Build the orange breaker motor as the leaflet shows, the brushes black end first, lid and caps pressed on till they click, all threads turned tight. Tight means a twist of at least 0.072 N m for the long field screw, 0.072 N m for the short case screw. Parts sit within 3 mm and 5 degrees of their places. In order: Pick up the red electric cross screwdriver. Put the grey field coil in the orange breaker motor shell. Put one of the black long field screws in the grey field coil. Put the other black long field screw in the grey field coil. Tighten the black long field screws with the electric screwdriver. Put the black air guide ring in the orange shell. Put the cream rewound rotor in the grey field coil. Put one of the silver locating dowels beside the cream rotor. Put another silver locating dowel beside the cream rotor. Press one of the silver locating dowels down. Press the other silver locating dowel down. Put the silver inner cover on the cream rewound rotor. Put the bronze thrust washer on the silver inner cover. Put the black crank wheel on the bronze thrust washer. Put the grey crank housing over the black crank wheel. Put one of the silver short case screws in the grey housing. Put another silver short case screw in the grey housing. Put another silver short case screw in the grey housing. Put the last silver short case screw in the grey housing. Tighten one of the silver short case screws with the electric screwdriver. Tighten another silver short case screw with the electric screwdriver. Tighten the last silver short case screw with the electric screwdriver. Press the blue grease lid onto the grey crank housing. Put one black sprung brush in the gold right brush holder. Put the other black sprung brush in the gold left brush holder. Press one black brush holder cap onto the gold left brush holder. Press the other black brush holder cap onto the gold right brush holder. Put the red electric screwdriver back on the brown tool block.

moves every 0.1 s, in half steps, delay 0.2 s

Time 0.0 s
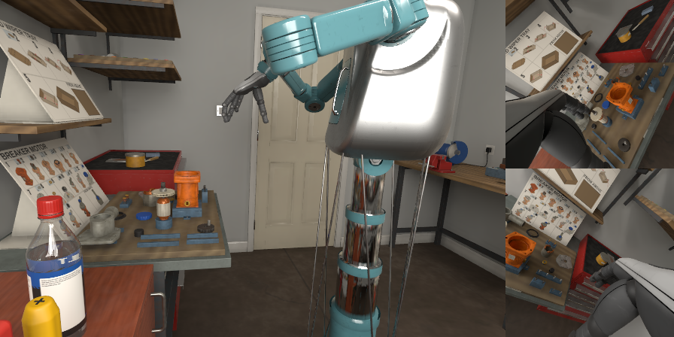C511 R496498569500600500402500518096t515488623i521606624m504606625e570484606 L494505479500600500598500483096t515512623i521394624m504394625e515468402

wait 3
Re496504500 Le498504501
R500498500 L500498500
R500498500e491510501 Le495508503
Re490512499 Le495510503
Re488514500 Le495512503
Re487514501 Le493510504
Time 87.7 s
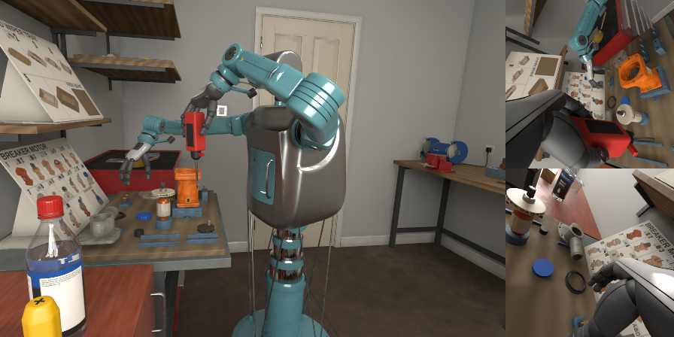C511 R393567516501600500450501413081t515499624i521595625m504594625e425523606 L460514457476593473576501435036t516480624i521428625m504428626e535496406

R466544429499508503500e493518420 L519504406499520498500
R471536438498508501500 L514502421500516500500
R476530449500508500500 L512502436498514501500
R482522464 L509502454497510499500
R491510485499502503500 L505500478
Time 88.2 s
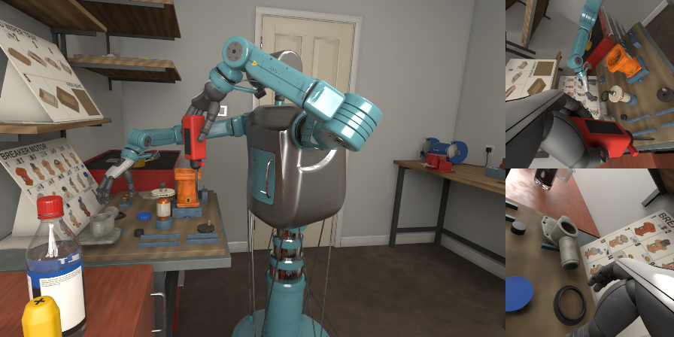C511 R384578498501600500444501417081t515499624i521595625m504594625e424528586 L464516433472593478564501423036t516480624i521428625m504428626e550504404

R496502498 L501498494
hold
hold
hold
hold
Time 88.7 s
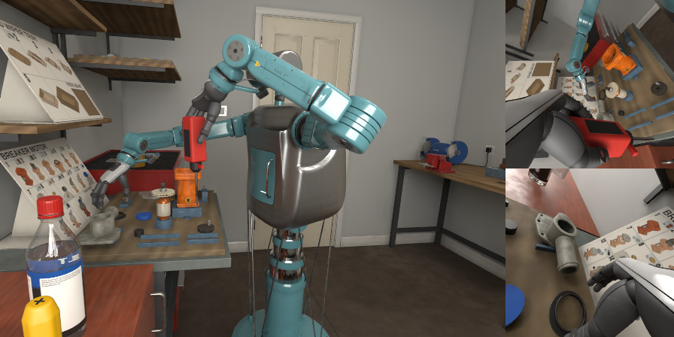C511 R383580496500600500443500418081t515499624i521595625m504594625e424529583 L465516430472593477562500422036t516480624i521428625m504428626e551504404

hold
R498498501
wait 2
R500500500
R500502500
R499520498
R499542498
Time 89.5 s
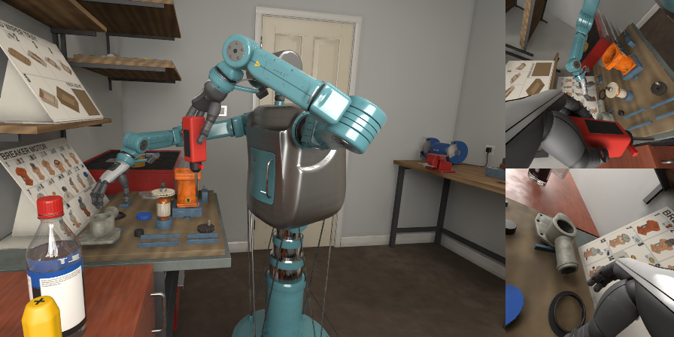C511 R383579496500600500443500418081t515499624i521595625m504594625e424529583 L465516430472593477562500422036t516480624i521428625m504428626e551504404

R500550500
R500542500
R498524501
R500508500
Rm500501500
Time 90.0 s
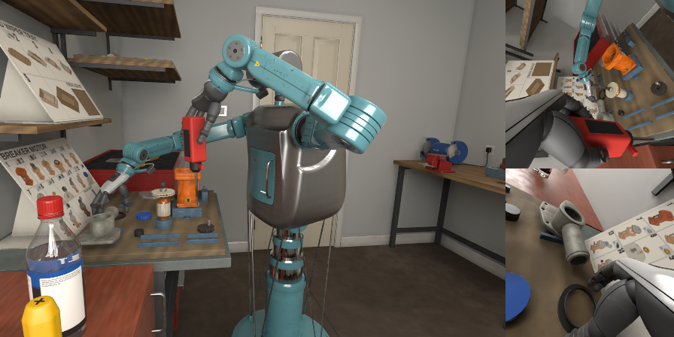C511 R382589496500600500443500418080t515499624i521595625m504594625e425533582 L465516430472593477562500422036t516480624i521428625m504428626e551504404

hold
Rt500502500i500498500m500499500
Rt500507500i500492500m500493500
Rt500512500i500488500m500488500
Rt500512500i500488500m500488500
Rt500512500i500490500m500488500
Rt500502500i500499500m500501500
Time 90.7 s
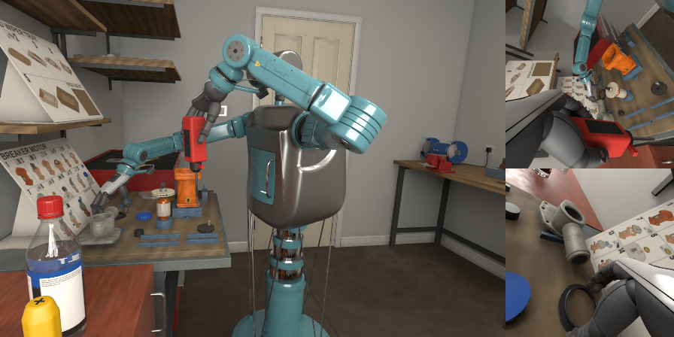C511 R382589496499600500443499418068t515504624i521586625m504587625e425533582 L465516430472593477562500422036t516480624i521428625m504428626e551504404

Rt500506500i500496500m500500499
Rt500509500i500496500m500499500
Rt500510500i500495500
Rt501512499i500493499m500496500
Ri500493499
Ri500493499m500496499
hold
R501492502
R501478502 Lm500507498
R511452503500496500500
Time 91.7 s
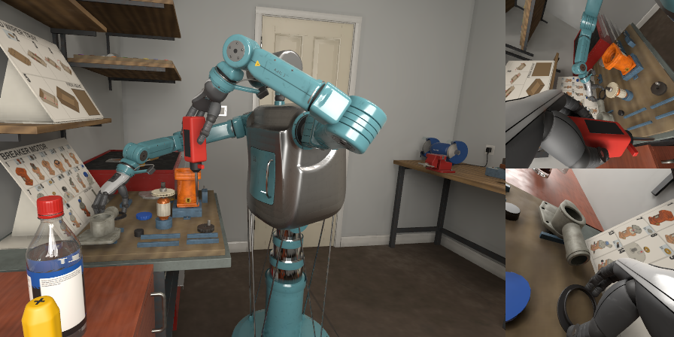C511 R383589496500600500443500418058t515509624i522581625m504583625e425533582 L465516430472593477562500422036t516480624i521428625m504428626e551504404

R525432506500490500500
R534416509500488500500t501512500i499490500m500497501e490458530
R540408511499486498500
R542404511501484497500
R543402513502484499500
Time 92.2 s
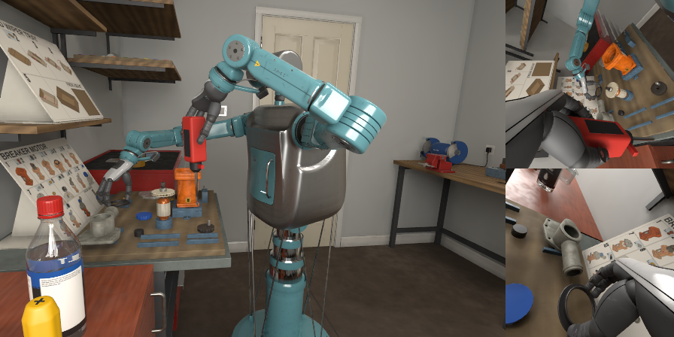C511 R388573497499600500449499414055t515510624i522582625m504580625e423525588 L465516430472593477562500422036t516480624i521428625m504428626e551504404

R549406514500482500500
R557414516499478498500
R571434520501472497500e501468528
R587456524502468499500
R597480527502464499500
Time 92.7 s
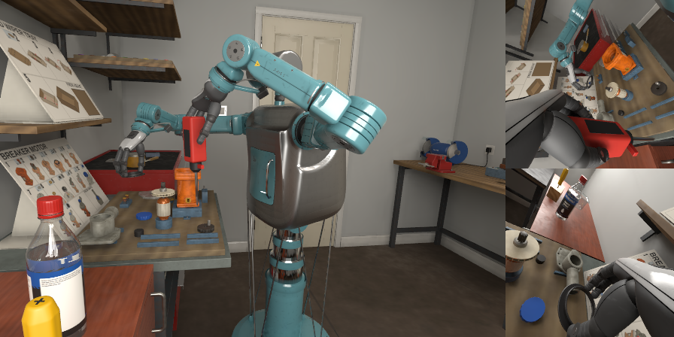C511 R402548501500600499465499406055t515510624i521581626m504579626e423515594 L465516430472593477562500422036t516480624i521428625m504428626e551504404

R601494530501462497500
R601500530501462497500
R600500528501464497500
R590502524501468497500
R578504520501472497500e503500512
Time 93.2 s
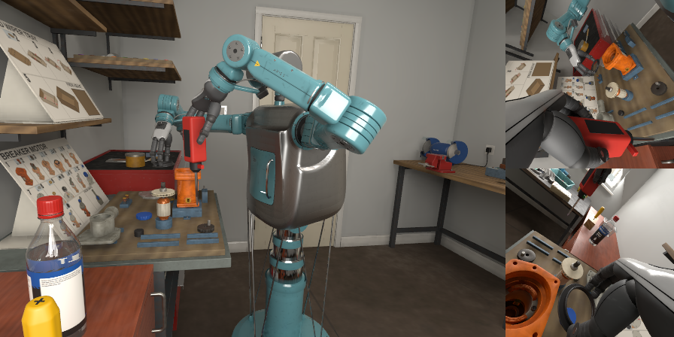C511 R428544509500600500497500400055t515510624i521581626m504579626e424516602 L465516430472593477562500422036t516480624i521428625m504428626e551504404

R553518514501480497500
R526532508500490500500
R509528504500496500500
R503512501
hold
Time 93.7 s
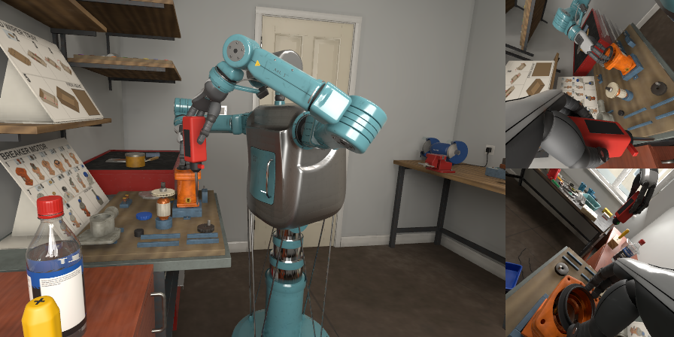C511 R442549513500600500516500401055t515510624i521581626m504579626e425518605 L465516430472593477562500422036t516480624i521428625m504428626e551504404

hold
R497494499
R497488499
R497490499
hold
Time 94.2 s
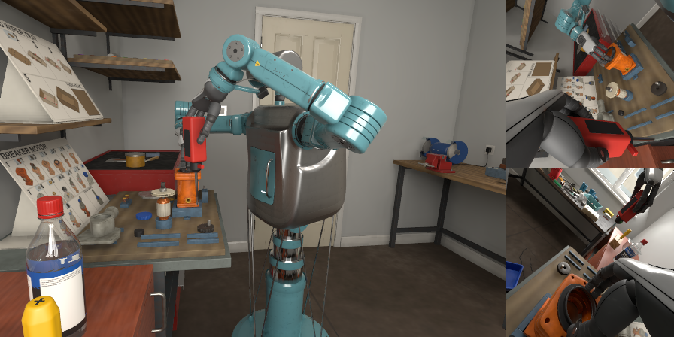C511 R442548512501600500516500401055t515510624i521581626m504579626e424518604 L465516430472593477562500422036t516480624i521428625m504428626e551504404

R500498500
hold
hold
R503504501495500510500
R504510502491500520500
R504512502493500516500
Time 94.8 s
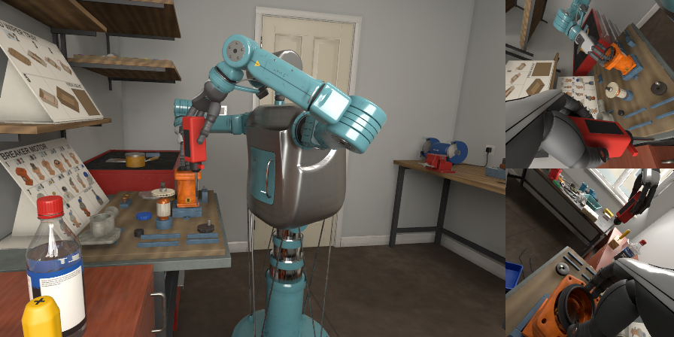C511 R442547512500600500516500401055t515510624i521581626m504579626e425517605 L465516430472593477562500422036t516480624i521428625m504428626e551504404

R501512502
R500510500
hold
hold
R498504501
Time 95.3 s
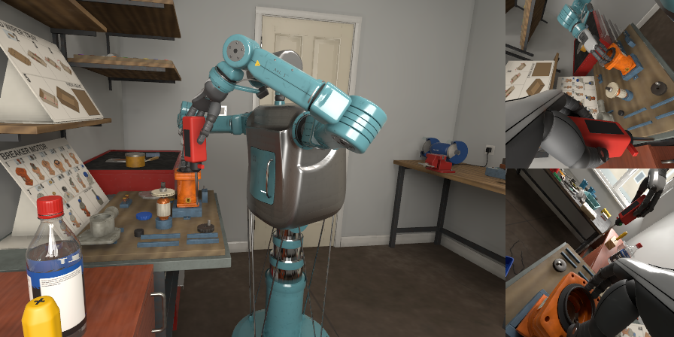C511 R442549512490599496516498401055t515510624i521581626m504579626e425518606 L465516430472593477562500422036t516480624i521428625m504428626e551504404

R498502501m501498499
Lt500474492m500508497
hold
hold
Rt500506500i500495500m500499500
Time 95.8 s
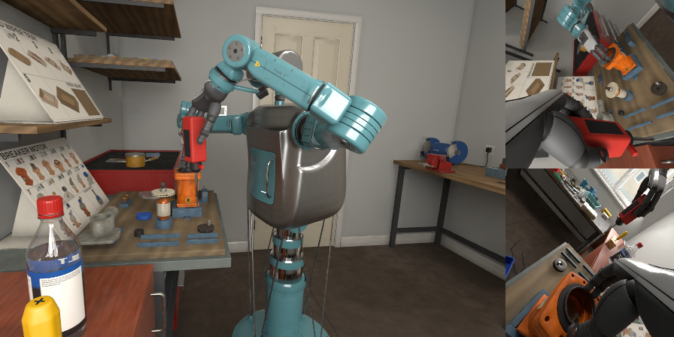C511 R442549512491599496516498401055t515510624i521581626m504579625e425518606 L465516430472593477562500422036t515480624i521428625m504428626e551504404

Rt501500500i500499500m499500500
Rt500499500i500501500m500501500
Rt500498500i500502500m500502500
Rt500498500i500502500m500503500
Rt500497500i500503500m500503500
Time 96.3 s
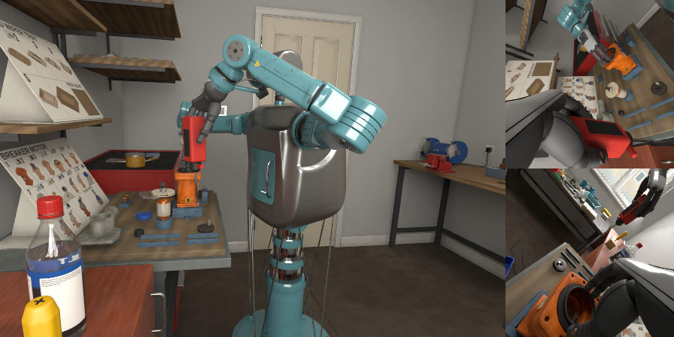C511 R442549512491599496516498401058t515509624i522583626m504580625e425518606 L465516430472593477562500422036t514479624i521428625m504428625e551504404

Rt500490500i500508500m500510500
Rt500489500m500510500
Rt500489499 Lt503474493
Rm500503500
R500496500
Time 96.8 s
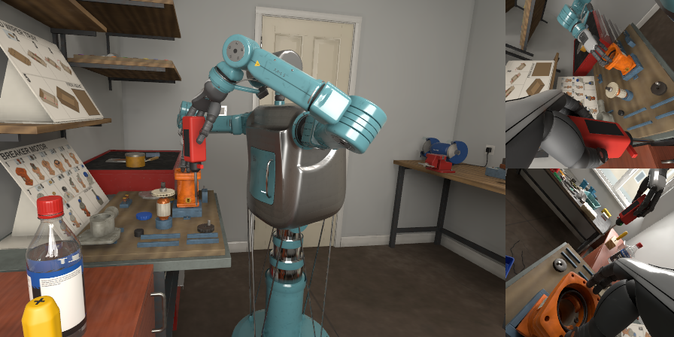C511 R442549512491599496516498401077t515499624i522591626m504591625e425518606 L465516430472593477562500422036t515479624i521428625m504428625e551504404

R500484500t500502500
R500472500t500505501
R500464500
R500470500
R500486500
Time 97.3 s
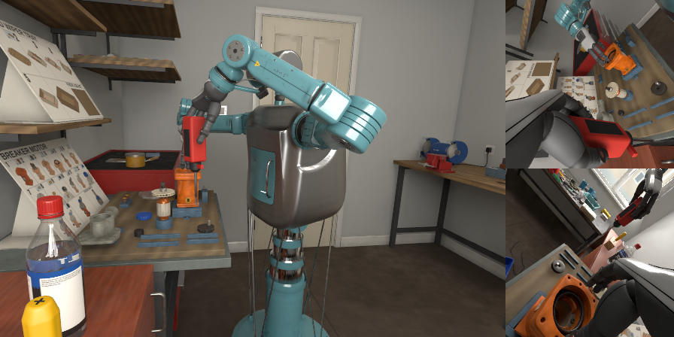C511 R442544512491599496516497401077t515500624i522592626m504592625e425516605 L465516430472593477562500422036t515480624i521428625m504428625e551504404

Rt500501500
hold
hold
R500502500502476499500t500493500i499507500m500507500
R501502502503454498500t500488499i499512499m500513500
R500504500503446498500t500487498i500513498m500513500
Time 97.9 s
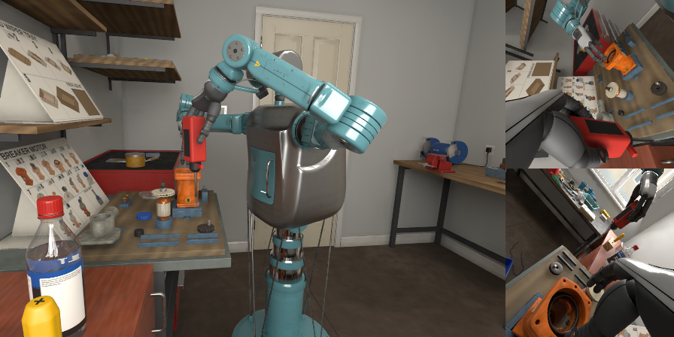C511 R442543512491600496522498403077t515501625i522593626m504593625e424515605 L465516430472593477562500422036t515480624i521428625m504428625e551504404

R500504500503444498500i500507498
R498504501503444498500
R499504503503444501500e494504468
R501506502503446501500m500501500
R500504500504446500500
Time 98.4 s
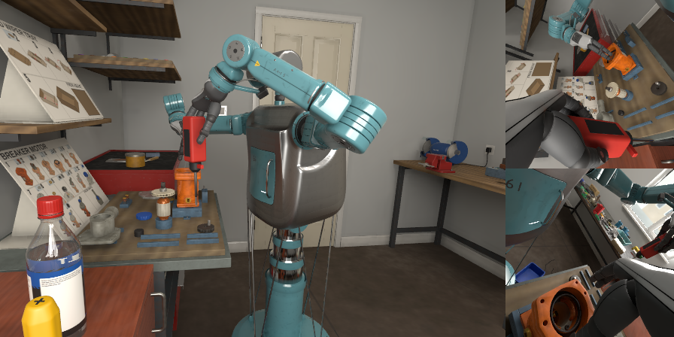C511 R442544513495600495567500426096t515488623i521605624m504606625e423518598 L465516430472593477562500422036t515480624i521428625m504428625e551504404

R500504500504444500500
R500504500503444498500
R498506501503446498500
R498506501504446500500
R501504502504446500500e503490449
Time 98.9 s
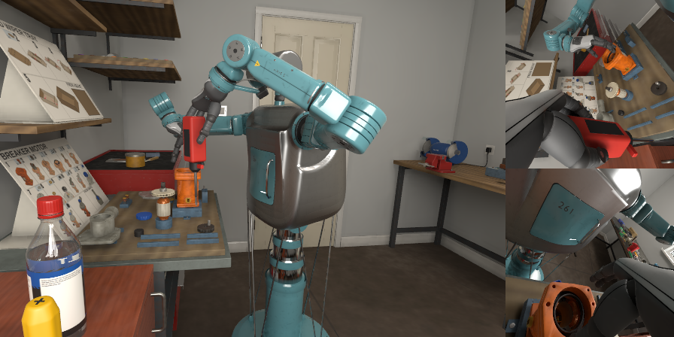C511 R442545513499600497595500469096t515488623i521606624m504606625e423520585 L465516430472593477562500422036t515480624i521428625m504428625e551504404

R502504499504446500500e504478453
R500504500504446500500e505468455
R500504500503448501500e506464461
R500500500502468499500
R501500502
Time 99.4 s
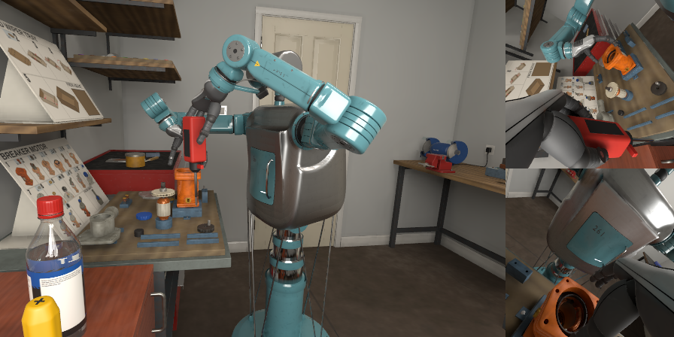C511 R442546513501600500598499518096t515488623i521606624m504606625e424514572 L465516430472593477562500422036t515480624i521428625m504428625e551504404

hold
hold
hold
hold
hold
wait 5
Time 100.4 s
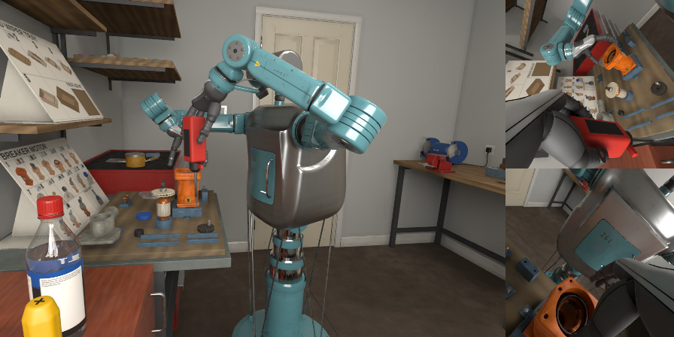C511 R442546513501600501597499523096t515488623i521606624m504606625e424513571 L465516430472593477562500422036t515480624i521428625m504428625e551504404

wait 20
Lt503473493
hold
hold
hold
hold
hold
hold
hold
hold
hold
hold
hold
hold
hold
hold
hold
hold
hold
hold
hold
R500510500500498500500e499494503
R503520501e499496506
R503524501e499498506
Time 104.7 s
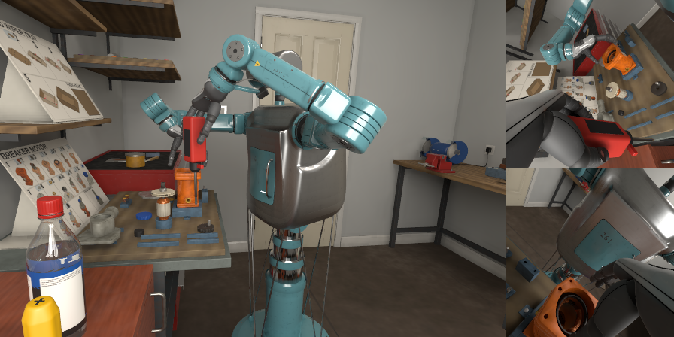C511 R442546513501600501597499523096t515488623i521606624m504606625e424513571 L465516430472593477562500422036t516480624i521428625m504429625e551504404

R500526500e499500503
R500524500
R500520500498500501500
R501512502
hold
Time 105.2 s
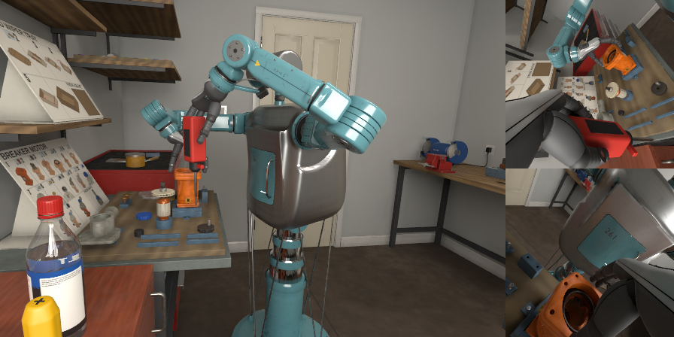C511 R443553513501600501597499523096t515488623i521606624m504606625e424514572 L465516430472593477562500422036t516480624i521428625m504429625e551504404

hold
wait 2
Rt500511502i500490502m500495500
R500500500i500485502m500489500
Ri500492501m500488500
Rt500501500i500501500m500489500
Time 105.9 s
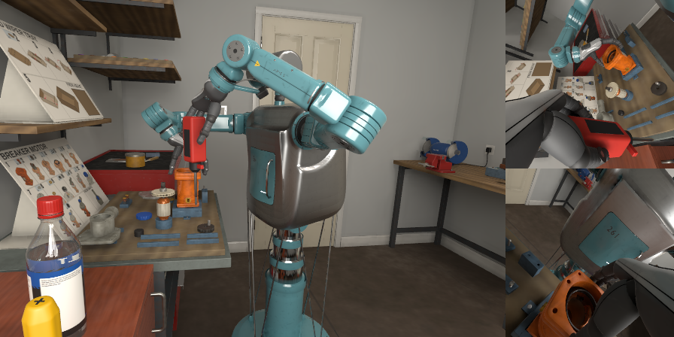C511 R443554513501600500597499523095t515492624i521601625m504604625e424514573 L465516430472593477562500422036t516480624i521428625m504429625e551504404

Rt500515502i500492501m500500501
Rt501532501i499481502m500495500
Rt502546498i499471501m500490500
Rm500488500
Rt502544497i499470500m500487500
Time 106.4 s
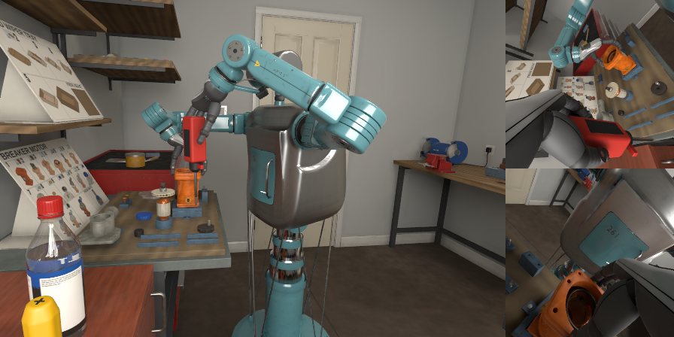C511 R442554513501600500597499523085t515497624i521597625m504598626e424514573 L465516430472593477562500422036t516480624i521428625m504429625e551504404

Lt501473492m501507498
hold
hold
hold
hold
hold
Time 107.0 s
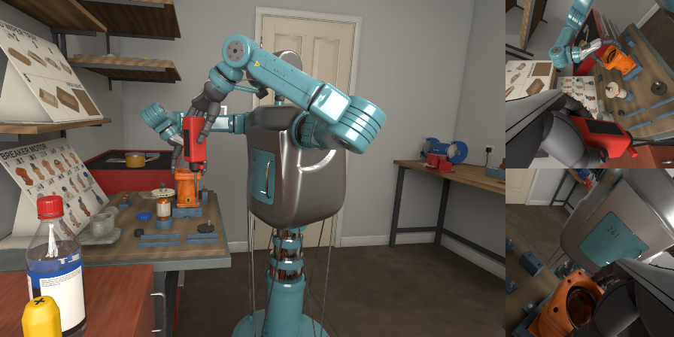C511 R442554513501600500597499523085t515497625i521597625m504598626e424514573 L465516430472593477562500422036t515479624i522428625m505428625e551504404

hold
R502496499
R500494500500502500500
R497494499500508500500
R496492500500512500500
R497492499499510498500
hold
R500494500500500500500
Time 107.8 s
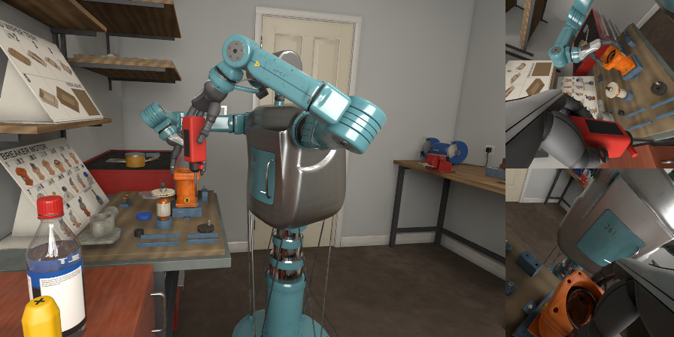C511 R442554513501600500599499517085t515497625i521597625m504598626e424514574 L465516430472593477562500422036t515479624i522428625m505428625e551504404

R501494502
L501498502
R501498502
R500504500
R500508500 Lt503473492
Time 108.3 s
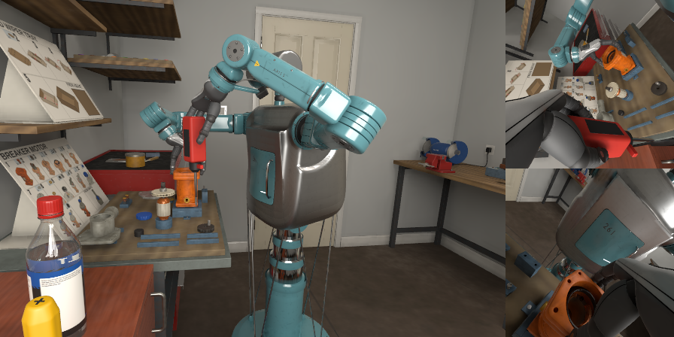C511 R442554513501600500599499517085t515497625i521597625m504598626e424514574 L465516431472593477562500422036t515479624i522428625m505428625e551504404

R500510500
R500514500
R498518501
R498518501
R497500499
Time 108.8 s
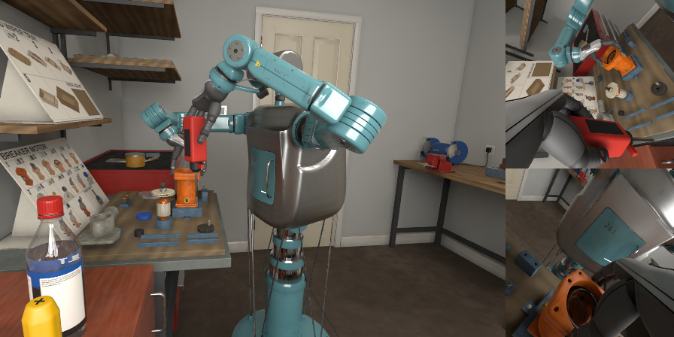C511 R442554513500600500599500517085t515498625i521598625m504598626e424515574 L465516431472593477562500422036t516479624i522428625m505428625e551504404

hold
R497502499501500497500
R500502500
hold
hold
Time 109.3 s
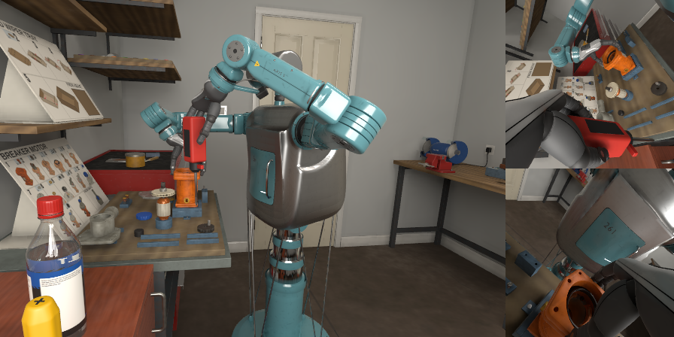C511 R442554513500600500599500517085t515498625i521598625m504598626e424515574 L465516431472593477562500422036t516479624i522428625m505428625e551504404

R500498500
R503496501
R503496501501500497500
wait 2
R500498500
R500502500
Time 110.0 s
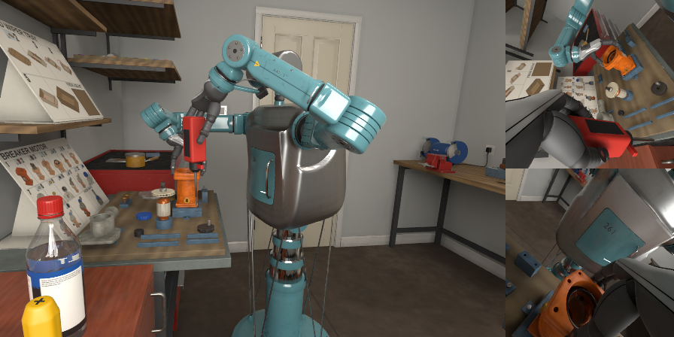C511 R442554513501600500599499517085t515497625i521597625m504598626e424515574 L465516431472593477562500422036t516479624i522428625m505428625e550504404

R500506500
R500510500
R500514500
R500518500t501542497i499469500m501486500
R497500499500500500500
R497500499501500497500
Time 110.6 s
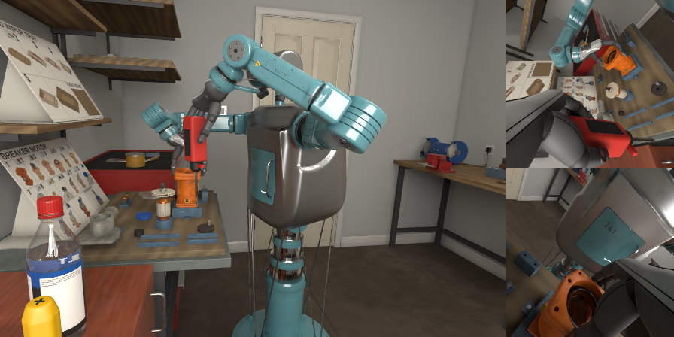C511 R442554513500600500599500517085t515498625i521598625m504598626e424515574 L465516431472593477562500422036t516479624i522428625m505428625e551504404

hold
hold
R500502500
hold
hold
